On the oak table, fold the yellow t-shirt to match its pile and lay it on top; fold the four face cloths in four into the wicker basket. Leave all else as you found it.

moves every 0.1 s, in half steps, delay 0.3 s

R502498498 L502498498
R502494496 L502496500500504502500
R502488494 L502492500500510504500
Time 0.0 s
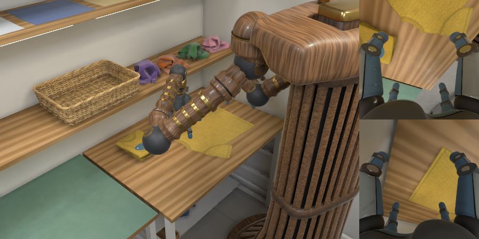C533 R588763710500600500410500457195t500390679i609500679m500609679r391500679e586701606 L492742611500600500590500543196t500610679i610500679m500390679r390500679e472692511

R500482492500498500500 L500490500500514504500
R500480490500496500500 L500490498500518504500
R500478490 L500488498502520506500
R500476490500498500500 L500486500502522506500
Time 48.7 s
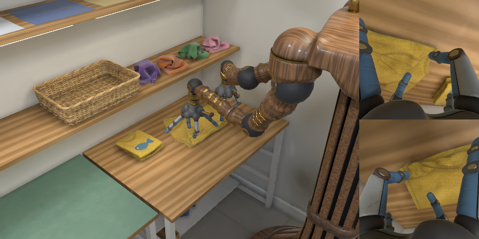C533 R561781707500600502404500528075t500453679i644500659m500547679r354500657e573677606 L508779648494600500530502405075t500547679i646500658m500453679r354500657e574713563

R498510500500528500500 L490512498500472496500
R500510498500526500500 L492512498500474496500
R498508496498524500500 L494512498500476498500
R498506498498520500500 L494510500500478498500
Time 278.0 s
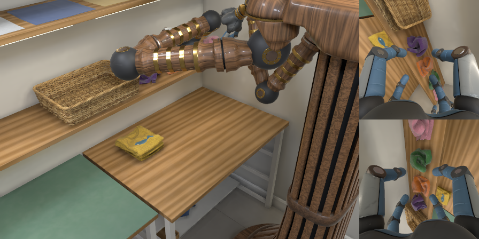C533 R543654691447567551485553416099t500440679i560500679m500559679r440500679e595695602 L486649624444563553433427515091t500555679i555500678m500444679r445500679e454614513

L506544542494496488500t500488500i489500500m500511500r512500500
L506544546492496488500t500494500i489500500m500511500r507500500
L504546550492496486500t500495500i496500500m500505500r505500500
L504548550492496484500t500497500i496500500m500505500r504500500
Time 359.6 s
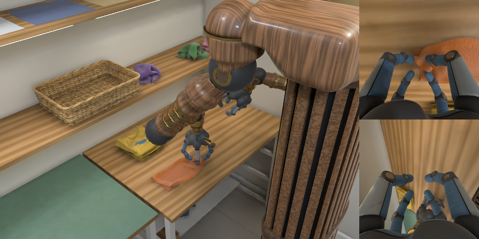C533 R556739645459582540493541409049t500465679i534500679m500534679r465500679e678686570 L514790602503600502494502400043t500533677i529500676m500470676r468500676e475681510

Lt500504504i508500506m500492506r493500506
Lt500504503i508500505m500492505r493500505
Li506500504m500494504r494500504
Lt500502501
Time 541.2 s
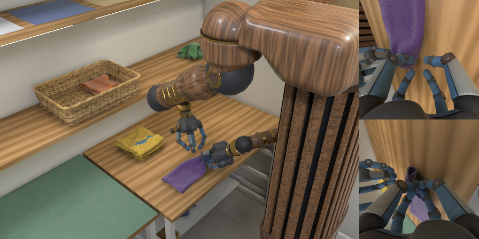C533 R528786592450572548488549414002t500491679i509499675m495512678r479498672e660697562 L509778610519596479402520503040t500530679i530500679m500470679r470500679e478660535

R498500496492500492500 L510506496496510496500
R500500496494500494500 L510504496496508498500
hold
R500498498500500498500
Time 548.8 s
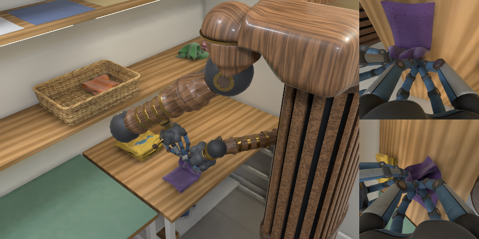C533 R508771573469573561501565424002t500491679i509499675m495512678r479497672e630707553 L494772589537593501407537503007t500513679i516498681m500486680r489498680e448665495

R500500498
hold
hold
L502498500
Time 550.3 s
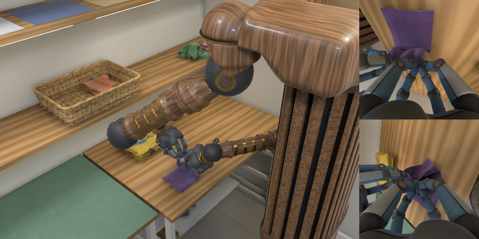C533 R506772571473572564504567426002t500491679i509499675m495512678r479497672e625708551 L491772586541591505409541504007t500513679i516498681m500486680r489498680e447667488

R478508480510500492500 L478508484510500492500
R478510478510500490500 L478512482510500490500
R476512478510500490500 L476514482510498490500m501543463r538501466e508516470
R478514476510500492500 L476518482510498492500e508514474
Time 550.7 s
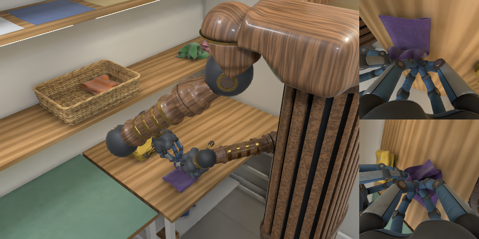C533 R501773568476569568508571430002t500491679i509499675m495512678r479497672e617709547 L487774584546588510411546507007t500512678i516498681m500486680r490498680e447670481

R478518476508500492500 L478522482510500492500e512518478
R478522478508500492500 L480524484510500492500e516520484
R480522480508500494500 L480524486508498492500t500470478
R482522480506498494500 L482524486508498494500
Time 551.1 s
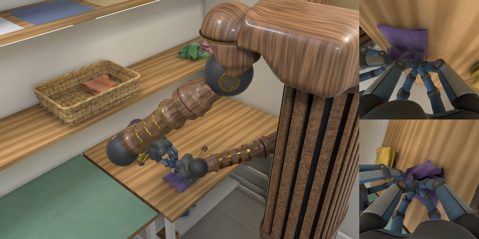C533 R496776564482565574513576436002t500491679i509499675m495512678r479497672e607709542 L481777580552583517415551510004t500511678i516498681m499488679r495500677e448673474

R484520482504498496500 L484522488508500494500
R488516484504500496500 L488518490506500496500
R492514486 L492516492504500498500
R496508490 L496510496
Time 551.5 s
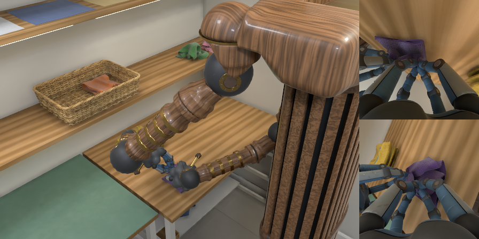C533 R491781560485562577518579441002t500491679i509499675m495512678r479497672e596708537 L477782576558579522418556514004t500511678i516498681m499488679r495499677e451678470

R500500494500498500500 L502504500500498500500
L504500502
hold
hold
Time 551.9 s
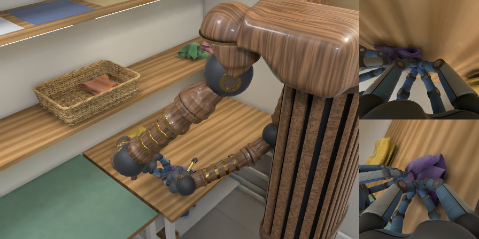C533 R488785558487560579519579442002t500491679i509499675m495512678r479497672e591707534 L474786574560576524420558516004t500511678i516498681m499488679r495499677e454680469

R508490502 L508492506
R512482506498500502500 L514484512498500504500
R516478510498500504500 L520476514496500504500
R520474512498500504500 L524472516496500504500
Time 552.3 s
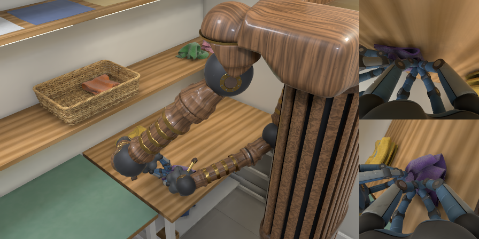C533 R488784558487560579520579442002t500491679i509499675m495512678r479497672e591707534 L474786574560576524420558516004t500511678i516498681m499488679r495499677e454680469

R522472514496500504500 L524470518496498506500e484484510
R522470516496500504500 L526468520496498506500e482480514
R524470520496500506500 L528468522496500506500
R528470522496498506500 L530468524494500506500
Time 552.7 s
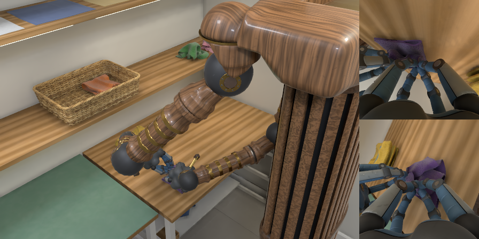C533 R491780560486562578518579441002t500491679i509499675m495512678r479497672e596708537 L477781576559578522419557515004t500511678i516498681m499488679r495499677e452678469

R530472522496500506500 L532470524494500506500
R528474524496500506500 L534472524494500506500
R528478524496500506500 L532476524494500506500
R528480522496500504500 L530480524494500506500
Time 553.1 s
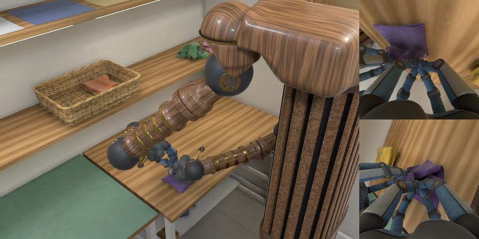C533 R496774564484564575516577438002t500491679i509499675m495512678r479497672e605709542 L482775581555581520417554512004t500511678i516498681m499488679r495499677e448674472

R526482520496500504500 L526482522494498506500
R522486520498500506500 L524482520494498506500e494484534
R520488516498500504500 L522486518496500504500e496484532
R516488512498500504500e518498516 L520490514498500504500
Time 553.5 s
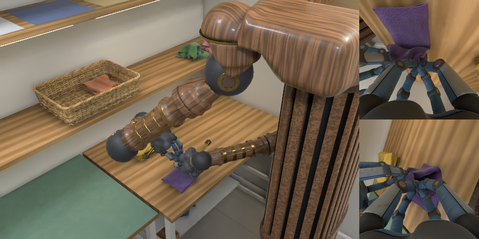C533 R501770569481566572513575435002t500491679i509499675m495512678r479497672e614709546 L488770586551584515414550510004t500511678i516498681m499488679r495499677e447671479

R510494508 L510492508
L504496502
R502498498500500500500
hold
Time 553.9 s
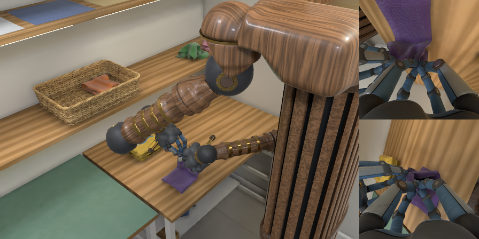C533 R505767573479567571511573433002t500491679i509499675m495512678r479497672e621709549 L493767590548587513412547508004t500511678i516498681m499488679r495499677e446668484

hold
R496502494502500498500 L498502494502500498500
R490506488506500496500 L492504490504500496500
R484510484508500494500 L486504486506500494500
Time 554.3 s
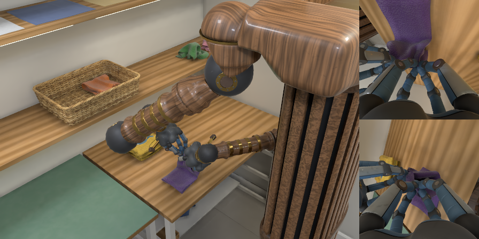C533 R506767573479568571511573433002t500491679i509499675m495512678r479497672e621709550 L493767590548587513412547508004t500511678i516498681m499488679r495499677e446668485

R482512480508500492500 L484506484506500494500
R480514480510500490500 L482508484508500492500
R480518480510500490500 L484510484510500492500
R480520480510500490500 L482512482510498492500
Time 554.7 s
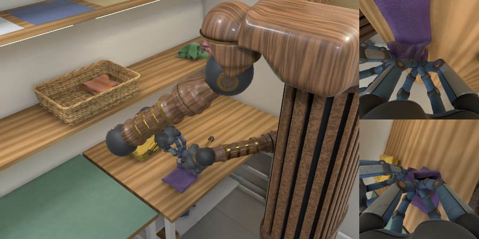C533 R503768572481566573513575436002t500491679i509499675m495512678r479497672e617709548 L491768588550585515414550509004t500511678i516498681m499488679r495499677e446670481

R482522480510500490500 L486514484508498492500
R484526482510500492500 L488516486508500492500
R486528486508500492500 L490518488510500492500
R488526488508500492500 L492518490510500492500
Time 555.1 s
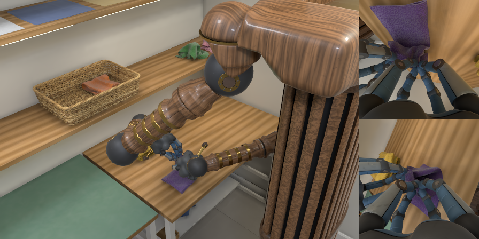C533 R499772568486561578519579442002t500491679i509499675m495512678r479497672e607709542 L487770585556581520417554513004t500511678i516498681m499488679r495499677e448673474

R490524488508500492500 L494516490508500492500
R492522490506498494500 L498514492506500494500e510510498
R496518492504498494500 L496510496504498496500
R500510496m506458465 L498506498502498498500
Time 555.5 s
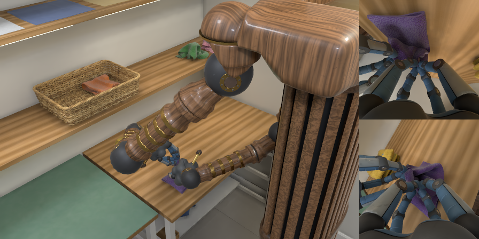C533 R495778565490556582524582447002t500491679i509499675m494512678r479497672e597708537 L484774582561575526421558517004t500511678i516498681m499488679r495499677e452678469

R502502498500500500500
R502498498
L504496502
hold
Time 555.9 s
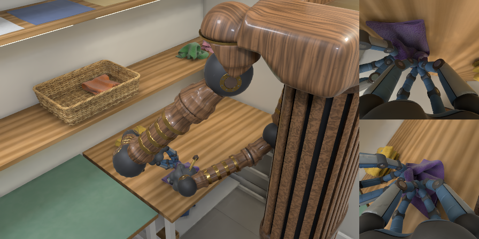C533 R494782564492553585528583451001t500491679i509499675m494512678r479497672e591707534 L483777581564572528423561519004t500511678i516498681m499488679r495499677e453680468

hold
Rt500531477i466501471m506459466r525503484
Rt500519485i478501482m506472478r518503491
Rt500496497i501501497m506497494r504503501
Rt500480502i516501503m506513500r495504506
Rt500483501i519501505m506516502r494504507
Rt500485501i519501505m504517503r493503506
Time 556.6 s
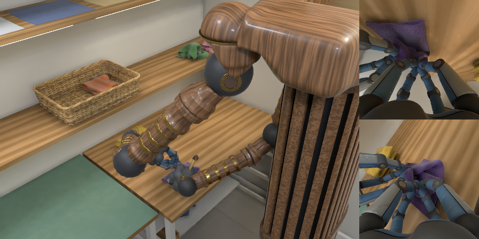C533 R493782563492553584528583451002t500490679i509499675m494512678r479496672e591707534 L483777581563572528423561519004t500511678i516498681m499488679r495499677e453680468

Rt500497499i508500502m501508502r497501502
Rt500501500i501500501m500501501
Rt500502499i497500499m499498499r504500498
Rt500505498i492500497m499493497r509500496
